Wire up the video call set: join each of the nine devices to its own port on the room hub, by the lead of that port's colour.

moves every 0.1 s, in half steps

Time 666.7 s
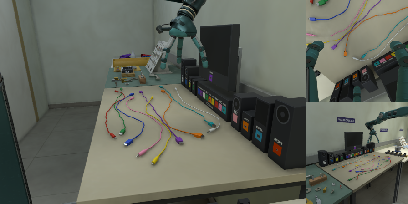C517 R527528453500600500585500552148t500416653i573542653m427542653e479450464

R500502500
R500506500
R501516502504504498500
R504536504506508495500
R505556506511512490500
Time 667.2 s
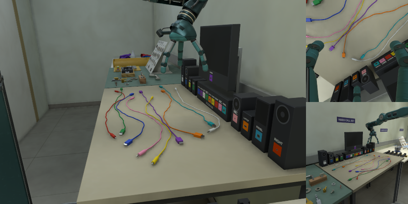C517 R527532454502600503587497549148t500416653i573542653m427542653e479454464

R505576509514516488500e482576487
R501584511518520487500e473604482
R494590514520522486500e464612482
R491586513520522486500e458598483
R485578514518522487500
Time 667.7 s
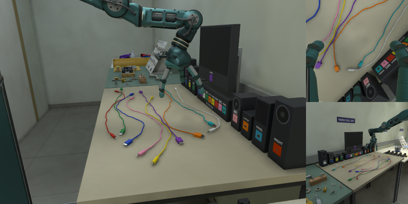C517 R526554457516597517593480530148t500416653i573542653m427542653e471477460

R482566513517520489500
R481550512515516490500
R485536510512510492500
R491520505506506495500
hold
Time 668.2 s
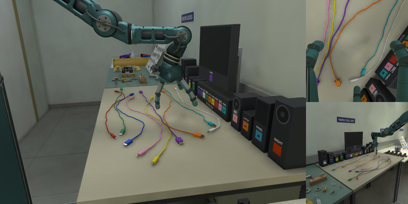C517 R523563460524594525594471518148t500416653i573542653m427542653e461492458

R500504500
hold
hold
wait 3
R500504500
hold
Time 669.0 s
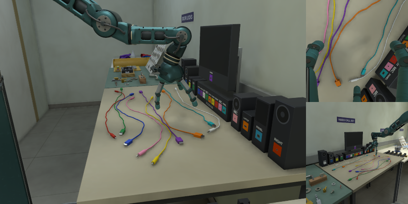C517 R523563460524594525594471518148t500416653i573542653m427542653e461492458

hold
hold
R496510504504502498500t500506500i495497500m505497500
R492518511509506495500t500512500i490494500m510494500
R488526515513510491500t500511500i490494500m510494500
R483528520516512487500t500509500i491495500m509495500
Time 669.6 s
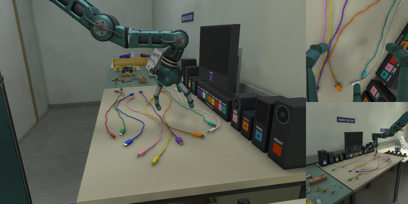C517 R522566462529591529594467512130t500427653i563537653m437537653e457497458

R472528525520514486500t500506500i491495500m509495500
R462524531524518486500t500505500i491495500m509495500
R449520532526520485500t500505500i491495500m509495500
R438514536526520485500t500507500i491495500m509495500
R427506537525520487500t500508500i490494500m510494500
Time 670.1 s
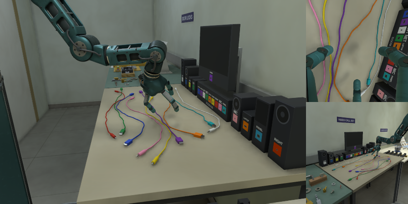C517 R511571470545580540589455490103t500437653i550529653m450529653e436514459

R418498537526522489500t500508500i490494500m510494500
R411490536527522491500t500508500i490494500m510494500
R408484535528520493500t500508500i490494500m510494500
R412480533526518494500t500508500i489494500m511494500
R417478531522518495500t500510500i489494500m511494500
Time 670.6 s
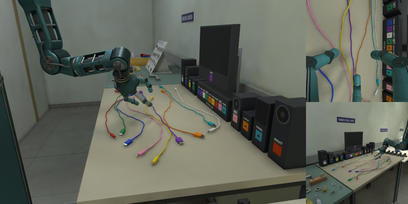C517 R489567480559566547581454462070t500450653i535520653m465520653e405525464

R428480525521514496500t500512500i489494500m511494500
R439486522517512498500t500512500i489494500m511494500
R454490516513508498500t500513499i495497499m505497499
R468492512511506499500t500513499i495497499m505497499
R485496505t500504499
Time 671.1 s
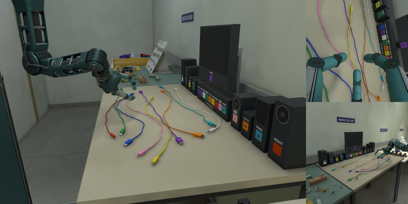C517 R474563485565558549575459448038t500469652i522513652m478513652e388526469

Rt500502499i492495498m508495498
R500504500500500500500t500501500i499500500m501500500
Rt500503501
Rt500503501
Rt500504501 B500500498
